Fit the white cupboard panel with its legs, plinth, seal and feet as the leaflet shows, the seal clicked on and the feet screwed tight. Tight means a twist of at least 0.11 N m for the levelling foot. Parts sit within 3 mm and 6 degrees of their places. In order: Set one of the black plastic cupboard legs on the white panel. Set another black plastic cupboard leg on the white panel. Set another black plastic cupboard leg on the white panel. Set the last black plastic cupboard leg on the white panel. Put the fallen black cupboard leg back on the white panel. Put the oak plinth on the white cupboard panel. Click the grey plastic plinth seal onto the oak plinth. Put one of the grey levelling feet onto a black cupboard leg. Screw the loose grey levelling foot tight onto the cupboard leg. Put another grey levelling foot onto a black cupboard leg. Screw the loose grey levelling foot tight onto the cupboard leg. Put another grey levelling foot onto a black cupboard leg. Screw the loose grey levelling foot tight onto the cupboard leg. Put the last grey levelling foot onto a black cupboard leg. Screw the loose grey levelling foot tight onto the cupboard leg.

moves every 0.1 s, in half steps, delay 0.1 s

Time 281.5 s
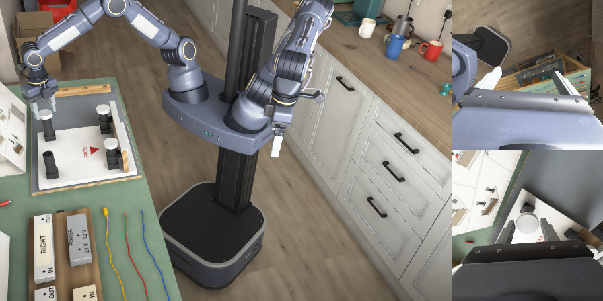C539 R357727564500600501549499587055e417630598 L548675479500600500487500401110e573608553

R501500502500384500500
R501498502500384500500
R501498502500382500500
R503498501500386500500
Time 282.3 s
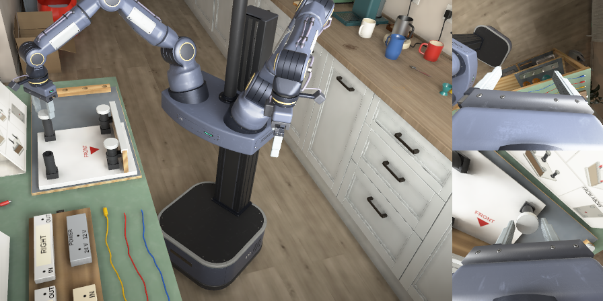C539 R357727564500600500408500540055e411631609 L548675479500600500487500401110e573608553

R501498502500384500500
R501498502500384500500
R503498501500382500500
R503500501500382500500
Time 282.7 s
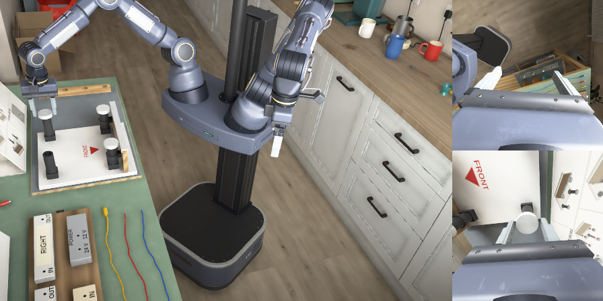C539 R357727564500600500409500459055e408633613 L548675479500600500487500401110e573608553

R501500502500384500500
R501498502500384500500
R501498502500394500500
R503498501500430500500
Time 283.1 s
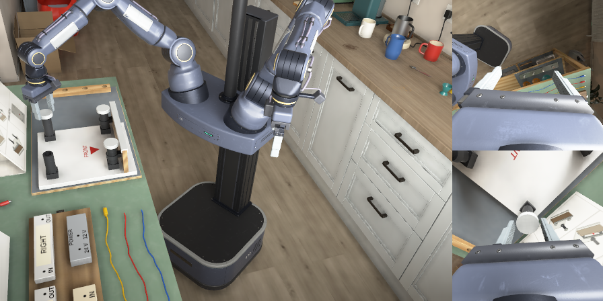C539 R357727564500600500460500409055e405635617 L548675479500600500487500401110e573608553

R503498501500470500500
hold
R501498502498500501487
hold
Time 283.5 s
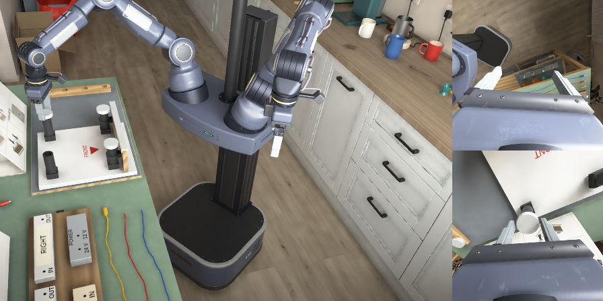C539 R357727564500600500501500400055e404636619 L548675479500600500487500401110e573608553

hold
hold
hold
hold
R501498502500508500496
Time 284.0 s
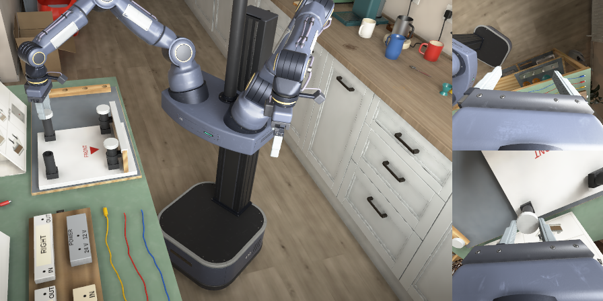C539 R357727564500600499500499400046e404636619 L548675479500600500487500401110e573608553

R501500502500548500500
R503500501500590500500
R503500501500612500500
R503500501500614500500
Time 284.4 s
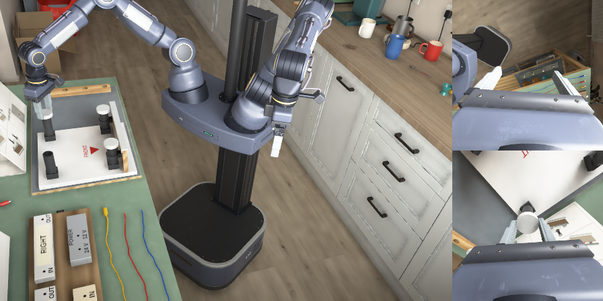C539 R357727564500600499468499405046e405635618 L548675479500600500487500401110e573608553

R501500502500618500500
R501500502500616500500
R501500502500616500500
R501500502500616500500
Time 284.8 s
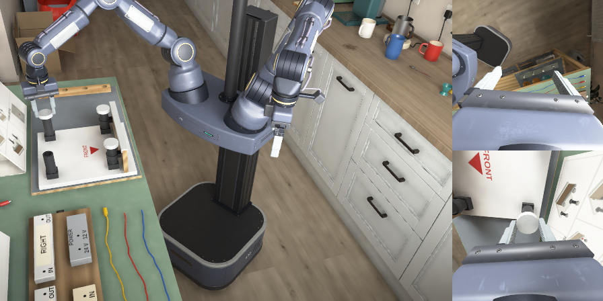C539 R357727564500600500409500459046e408633613 L548675479500600500487500401110e573608553

R501500502500618500500
R501500502500618500500
R501500502500618500500
R501500502502616499500
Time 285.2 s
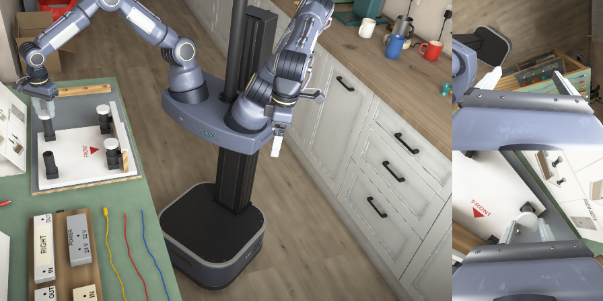C539 R358727564500600500409500541046e410631609 L548675479500600500487500401110e573608553

R501500502502614499500
R501500502501614502500
R501500502501618502500
R501500502500618500500
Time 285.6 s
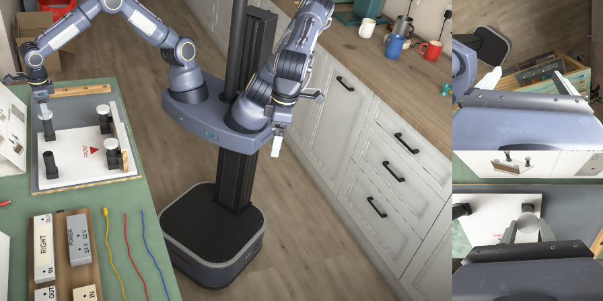C539 R358727564500600500468500595046e413631604 L548675479500600500487500401110e573608553

R501500502500616500500
R501500502500614500500
R501500502500614500500
R501500502500616500500
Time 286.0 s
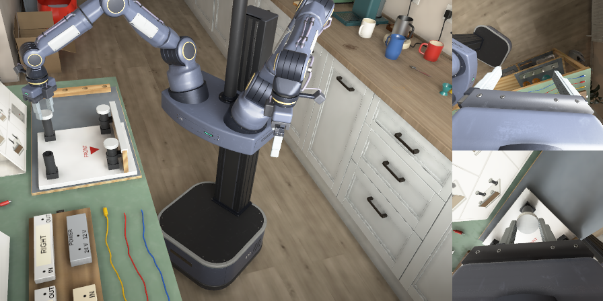C539 R357727564500600500550500587046e417630598 L548675479500600500487500401110e573608553

R501500502500616500500
R501500502500618500500
R501500502500616500500
R501500502500616500500
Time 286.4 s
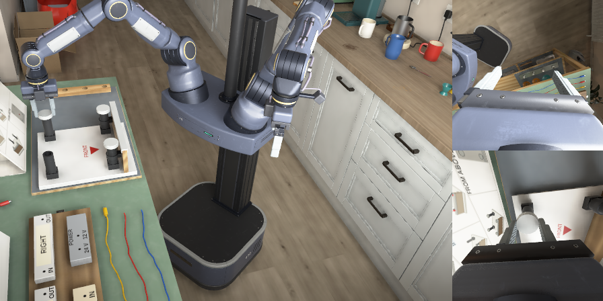C539 R357728564501600499598500522046e420631592 L548675479500600500487500401110e573608553

R501500502500614500500
R501500502500608500510
R501500502501570502509
R503500501501526502500
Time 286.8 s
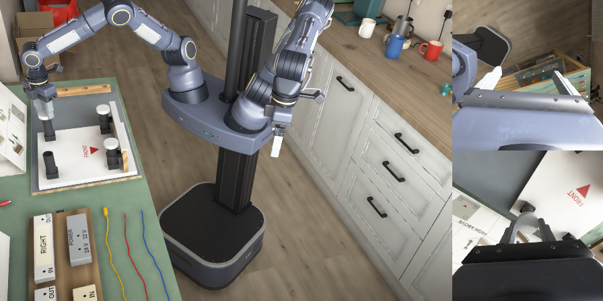C539 R357728564500600499582499443046e423633586 L548675479500600500487500401110e573608553

hold
hold
hold
hold
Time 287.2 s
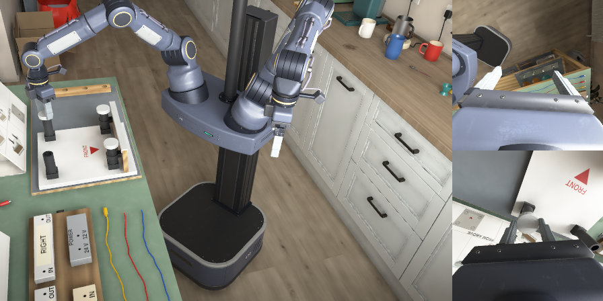C539 R358728564500600500575500434046e424633585 L548675479500600500487500401110e573608553

hold
hold
hold
R501498502500454500500
R501498502500408500500
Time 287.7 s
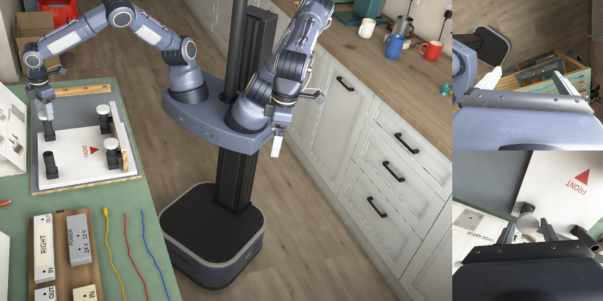C539 R358728564500600500575500434055e424633585 L548675479500600500487500401110e573608553

R499498503500384500500
R501498502500382500500
R501498502500382500500
R501498502500384500500
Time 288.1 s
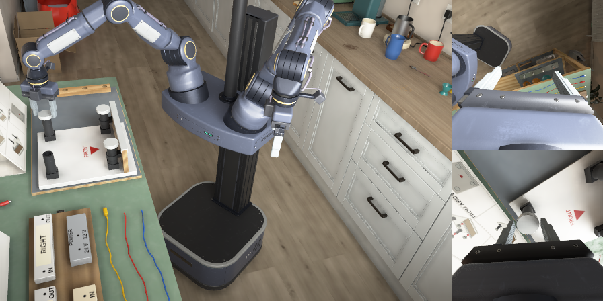C539 R357728564500600500600500490055e421631591 L548675479500600500487500401110e573608553

R501498502500382500500
R501498502500386500500
R501498502500384500500
R501498502500386500500
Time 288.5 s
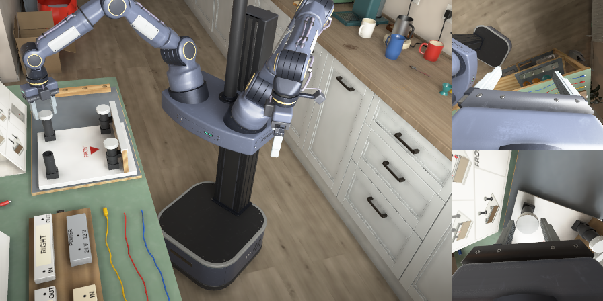C539 R357728564500600500566500575055e417631597 L548675479500600500487500401110e573608553

R503500501500382500500
R503500501500382500500
R501498502500386500500
R501498502500384500500
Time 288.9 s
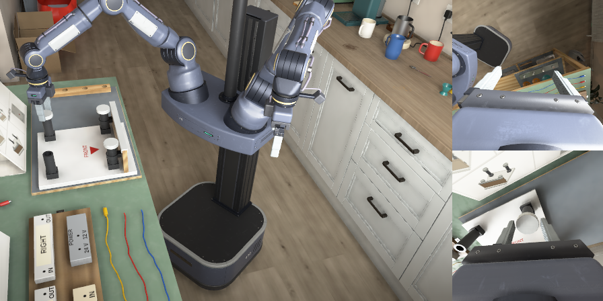C539 R358728564500600500489500599055e414631603 L548675479500600500487500401110e573608553

R501498502500382500500
R501500504500382500500
R501498502500382500500
R503498501500384500500
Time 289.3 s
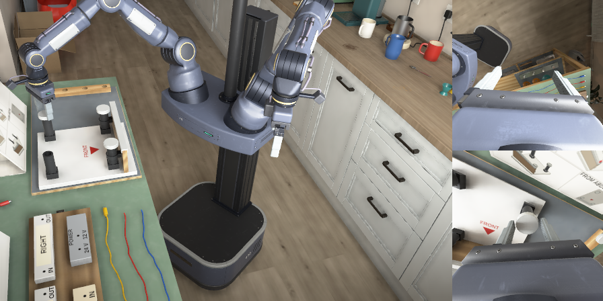C539 R357728564500600500419500559055e411632608 L548675479500600500487500401110e573608553

R502498499500384500500
R501500502500384500500
R501500502500384500500
R501498502500386500500
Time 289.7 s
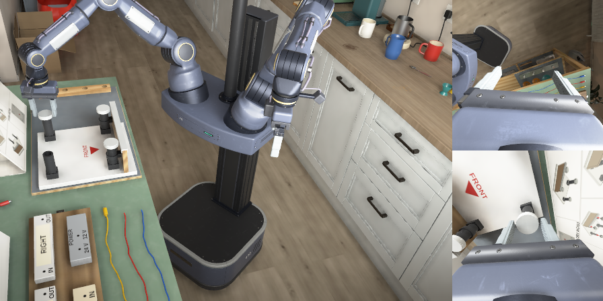C539 R357728564500600500402500478055e408633612 L548675479500600500487500401110e573608553

R503498501500384500500
R501498502498382501500
R501500502498384501500
R501498502500386500500
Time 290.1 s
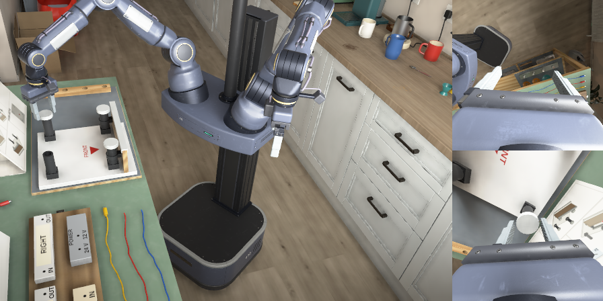C539 R357728564500600500450500414055e405635616 L548675479500600500487500401110e573608553

R503498501500406500500
R503498501500432500500
R503500501500462500500
hold
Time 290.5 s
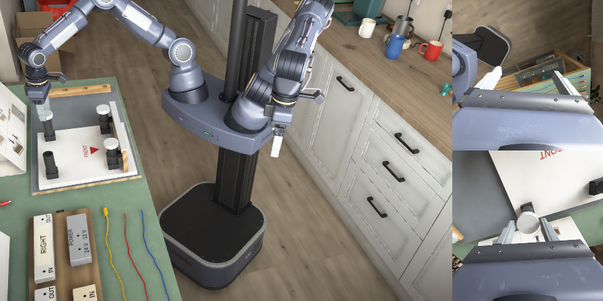C539 R357728564500600500515500401055e403637620 L548675479500600500487500401110e573608553

hold
R501498502500500500494
hold
hold
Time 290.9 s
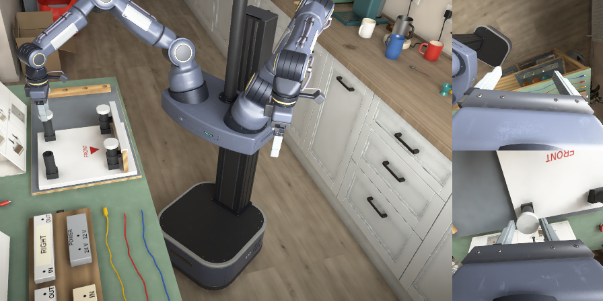C539 R357728564500600500522500402055e403637620 L548675479500600500487500401110e573608553

R503498501498500501494
hold
R501500502500500500494
hold
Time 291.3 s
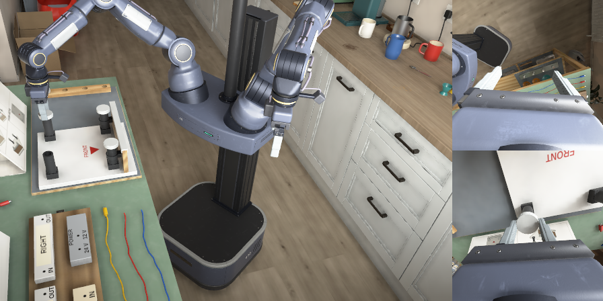C539 R357728564500600500522500402046e403637620 L548675479500600500487500401110e573608553

R501498502500500500494
R503498501500508500500
R503500501500548500500
R503500501500590500500
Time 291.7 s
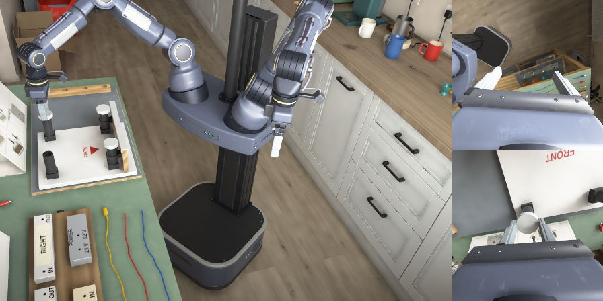C539 R357728564500600500520500402045e403637620 L548675479500600500487500401110e573608553

R501500502500612500500
R501500502500616500500
R501500502500616500500
R501500502501616502500
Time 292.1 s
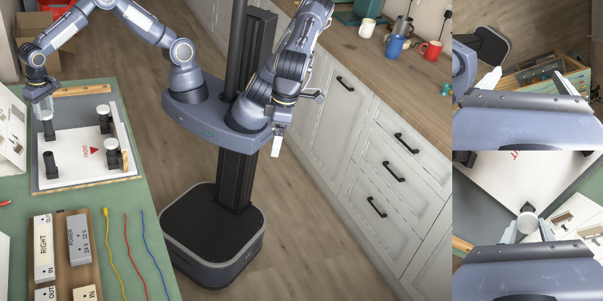C539 R357728564500600500451500413045e405635616 L548675479500600500487500401110e573608553

R501500502501616502500
R501500502501618502500
R501500502500618500500
R501500502500616500500
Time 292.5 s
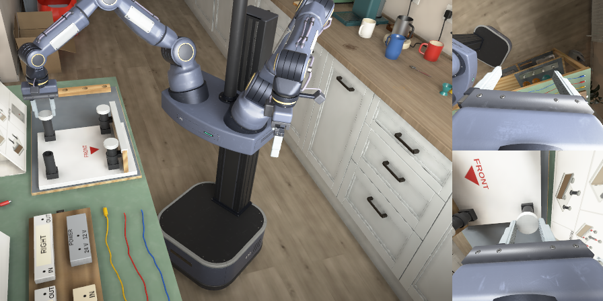C539 R358728564500600500402500478045e408633612 L548675479500600500487500401110e573608553

R501500502501614502500
R501500502501616502500
R501500502500618500500
R501500502500616500500
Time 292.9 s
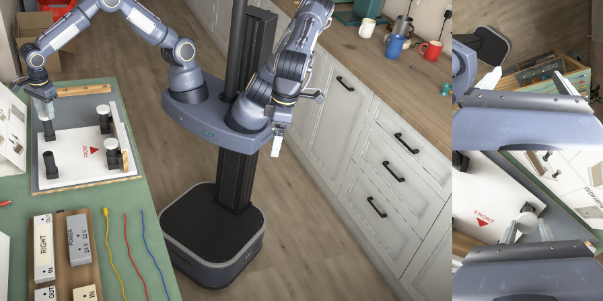C539 R358728564500600500418500558045e411632607 L548675479500600500487500401110e573608553

R501498502503616501500
R501498502503616501500
R501500502500618500500
R501500504500616500500
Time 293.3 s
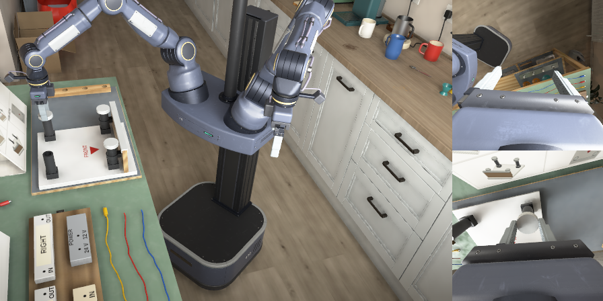C539 R358728564500600500478500598045e414631602 L548675479500600500487500401110e573608553

R501498504500616500500
R501498502502614499500
R501500502502614499500
R501500504502618499500
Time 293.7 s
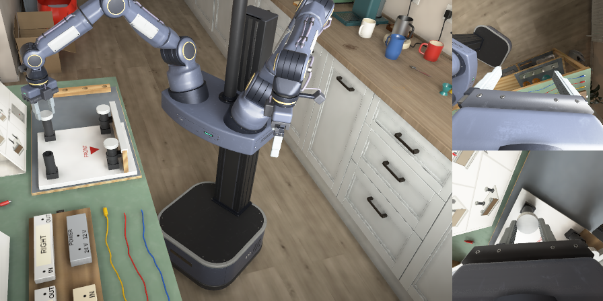C539 R357728564501600499565500576045e417631597 L548675479500600500487500401110e573608553

R501500504501616502500
R503500503500616500500
R503498501500616500500
R501498502500614500500
